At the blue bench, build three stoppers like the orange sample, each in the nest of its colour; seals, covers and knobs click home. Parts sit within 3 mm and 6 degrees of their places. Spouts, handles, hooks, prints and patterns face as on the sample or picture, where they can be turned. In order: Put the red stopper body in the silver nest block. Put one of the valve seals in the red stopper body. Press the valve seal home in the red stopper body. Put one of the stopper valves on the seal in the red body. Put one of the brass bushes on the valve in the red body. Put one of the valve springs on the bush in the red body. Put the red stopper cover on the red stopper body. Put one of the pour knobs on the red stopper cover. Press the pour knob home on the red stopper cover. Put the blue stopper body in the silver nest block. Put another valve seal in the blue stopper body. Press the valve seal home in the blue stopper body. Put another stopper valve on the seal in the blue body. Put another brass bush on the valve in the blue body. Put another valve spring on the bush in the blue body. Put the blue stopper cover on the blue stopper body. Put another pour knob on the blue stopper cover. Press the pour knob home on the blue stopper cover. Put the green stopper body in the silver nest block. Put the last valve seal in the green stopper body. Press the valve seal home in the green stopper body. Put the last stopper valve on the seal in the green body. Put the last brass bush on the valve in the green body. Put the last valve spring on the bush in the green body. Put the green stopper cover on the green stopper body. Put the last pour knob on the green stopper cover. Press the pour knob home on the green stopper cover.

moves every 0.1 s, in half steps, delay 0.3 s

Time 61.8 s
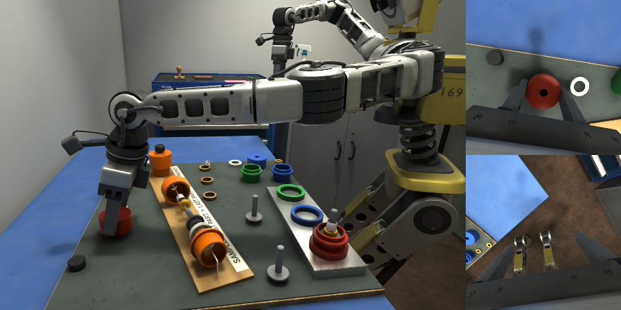C520 R542533526500600500531500595110e599467569 L449574369476597498492500600055e535516365

L594440485e578482430
L605452482
L608460483
L608464483
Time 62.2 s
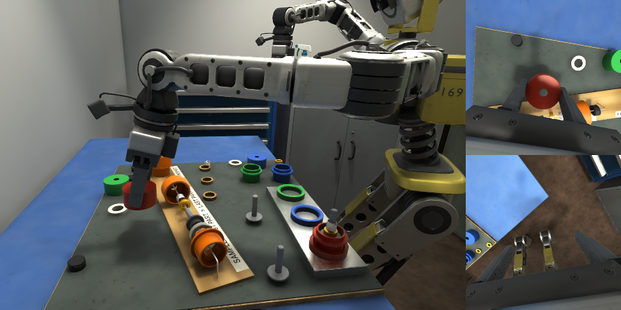C520 R542533526500600500531500595110e599467569 L466560366475597497492501600055e549510350

L608466483
L608474483
L608486483e595506472
L609496484e601510480
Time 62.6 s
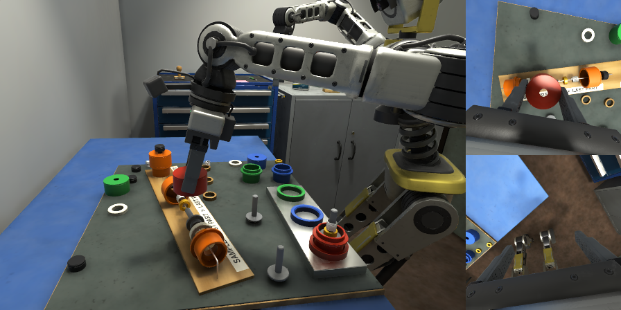C520 R542533526500600500531500595110e599467569 L486553363475597497492500600055e564509341

L609504484e605512489
L608510483e611514498
L608514483e612514506
L603514483e614512515
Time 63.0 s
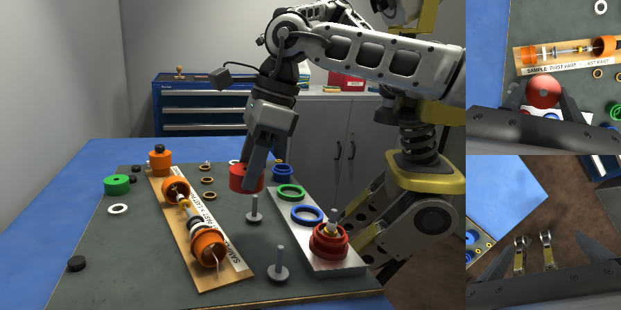C520 R542533526500600500531500595110e599467569 L512550359475597497492501600055e591511335

L596516484e609514523
L577514487e586512525
L555512491e559512522
L528506495e531504513
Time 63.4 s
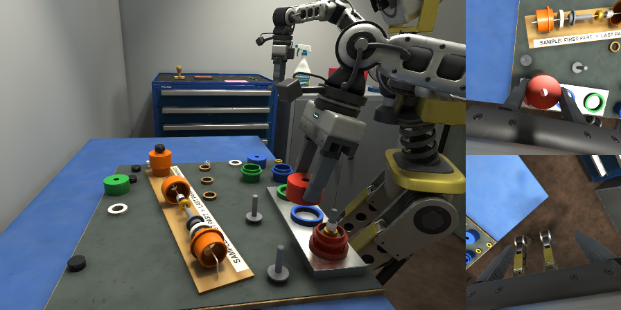C520 R542533526500600500531500595110e599467569 L534553356475597498492500600055e616514338

hold
hold
L500500500
L500502500
